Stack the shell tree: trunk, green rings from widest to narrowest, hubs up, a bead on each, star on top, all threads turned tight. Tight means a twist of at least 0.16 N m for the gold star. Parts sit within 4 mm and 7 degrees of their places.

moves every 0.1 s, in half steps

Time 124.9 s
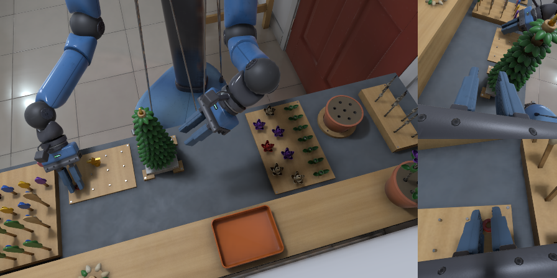C563 R396715321528567431407500462016e401670438 L479665337426560470462500592028e517671424

R520438511500494500500
R536426516500492500500
R549420523500492500500
R555418529500490500500
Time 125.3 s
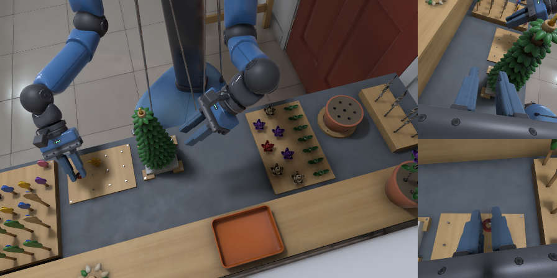C563 R403699324531567432409500458016e403671441 L479665337426560470462500592028e517671424

R560420532500490500500
R562422531500490500500
R561424529500490500500
R562424531501488498500
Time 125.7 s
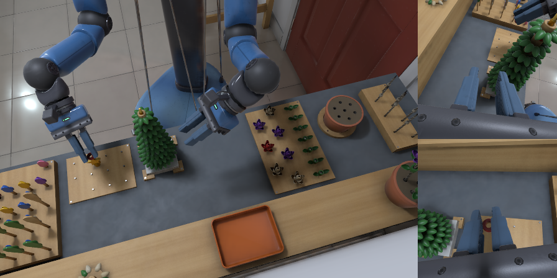C563 R418679332536567435413499451016e405672443 L479665337426560470462500592028e517671424

R564424533501488498500
R564424533500488500500
R562424533500488500500
R562424533500488500500
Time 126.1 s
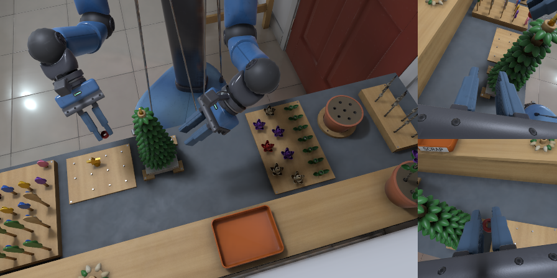C563 R432662339542567439418500443016e408671440 L479665337426560470462500592028e517671424

R564424533500486500500
R566424532499484498500
R566428530501484498500
R563438522500486500500
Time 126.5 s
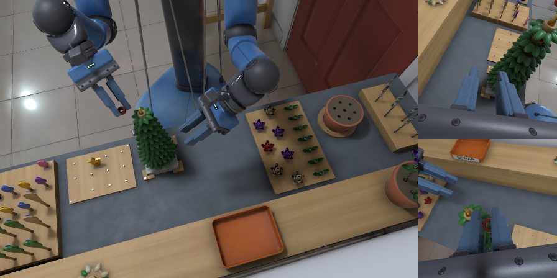C563 R447646346549567444425500434016e412668432 L479665337426560470462500592028e517671424

R560454513500486500500
R546478500500490500500
R531496491500494500500
R515500493
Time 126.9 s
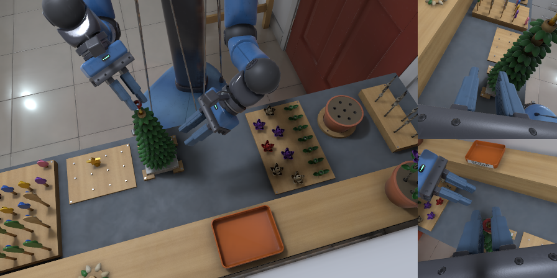C563 R456642346552567447429500430016e416665426 L479665337426560470462500592028e517671424

R504500499
hold
hold
R498504499
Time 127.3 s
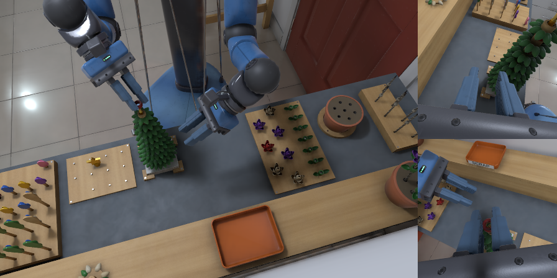C563 R456642346552567447429500430016e416665426 L479665337426560470462500592028e517671424

R498510499
R500514500
R500516500
R500518500
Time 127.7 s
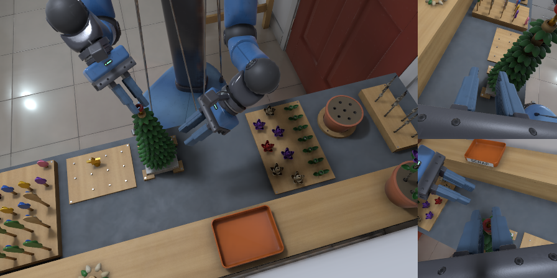C563 R456646346552567447429500430016e416666428 L479665337426560470462500592028e517671424

R498522501
R500518500
R500512500500500500511
hold
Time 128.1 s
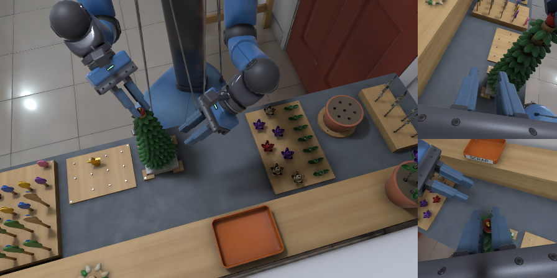C563 R456649346552567447429500430016e415668431 L479665337426560470462500592028e517671424

hold
hold
hold
hold
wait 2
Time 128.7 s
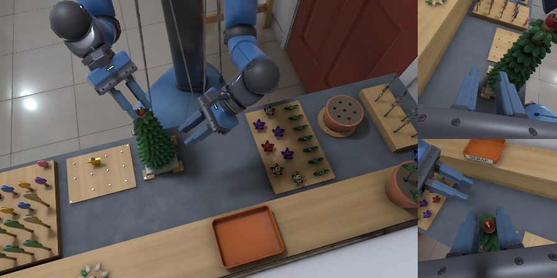C563 R456649346552567447429500430027e415668431 L479665337426560470462500592028e517671424

R488496514
R474494525500498500500
R458496521506492505500
R447504506509486510500
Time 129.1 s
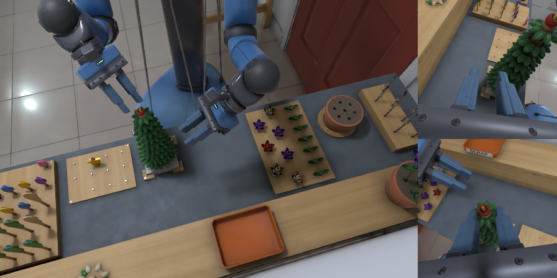C563 R449648349553569451432500427027e413668431 L479665337426560469462500592028e517671424

R445522471513480515500
R446540441516476518500
R449548428515476521500
R449554430513476521500
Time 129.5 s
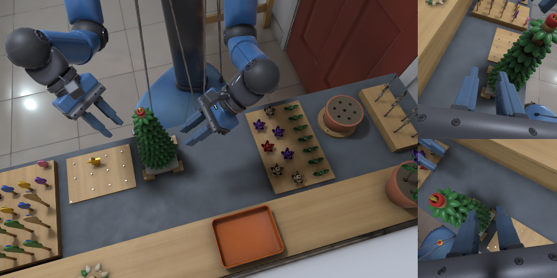C563 R437658337549581469446500416027e409662419 L479665337426560470462500592028e517671424

R449560436511474522500
R449564444511474522500
R449568455509474522500
R450572467507472523500
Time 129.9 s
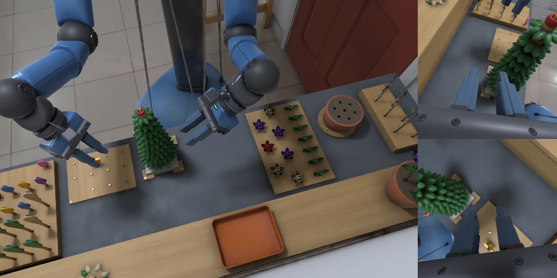C563 R426672326541590486465501406027e406653408 L479665337426560469462500592028e517671424

R453570483505472522500
R456564499505472522500
R458558513503472522500
R461550524501472523500
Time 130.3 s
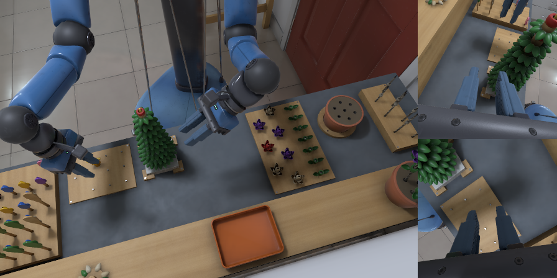C563 R416687326527596496487500401027e405651405 L479665337426560470462500592028e517671424

R464544534501472523500
R467540542500470521500
R468538545500470521500
R472538546500472521500
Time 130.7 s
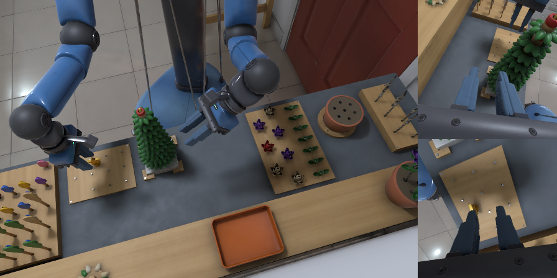C563 R409696335512599501510500400027e405656411 L479665337426560470462500592028e517671424

R477536542498474520500
R482536537496478516500
R489532524497484511500
R496526514500490506500
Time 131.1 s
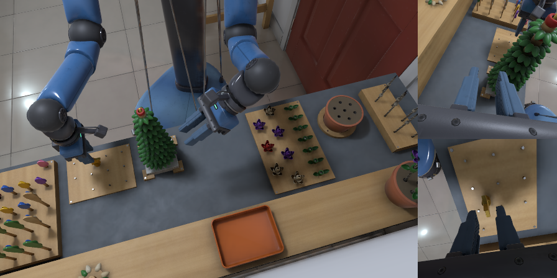C563 R405703342501600500525500403027e407662420 L479665337426560470462500592028e517671424

R497514505499496504500
hold
R500500500500500500500
hold
hold
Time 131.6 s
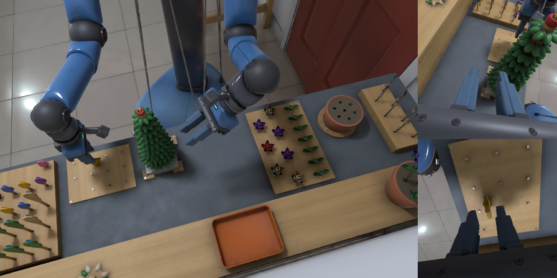C563 R405704343500600500526500403027e407663421 L479665337426560470462500592028e517671424

R502506499500496500500
R502516499500494500500
R500532500500496500500
R501542502
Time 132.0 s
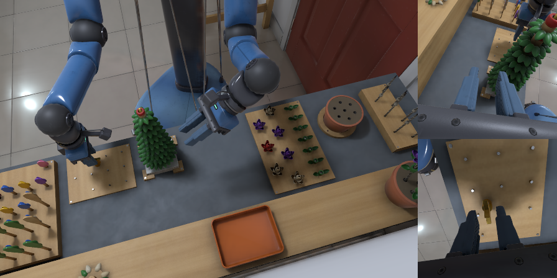C563 R405708342500600500529500404027e407663421 L479665337426560470462500592028e517671424

R501536502
R500526500
R500518500
R500510500
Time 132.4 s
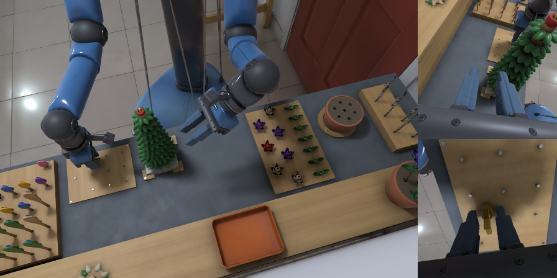C563 R405715342500600500529500404027e407664422 L479665337426560470462500592028e517671424

hold
hold
R500500500500500500472
hold
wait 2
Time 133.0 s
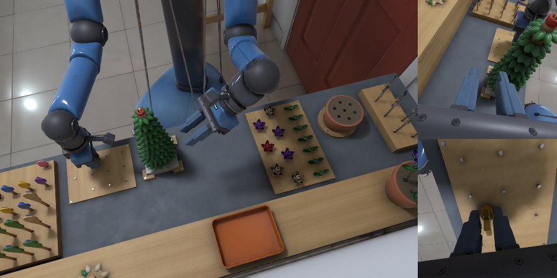C563 R405716342500600500529500404014e407664422 L479665337426560470462500592028e517671424

hold
hold
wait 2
R501494502 L500494500
R501482502e500482500 L500482500e500482500
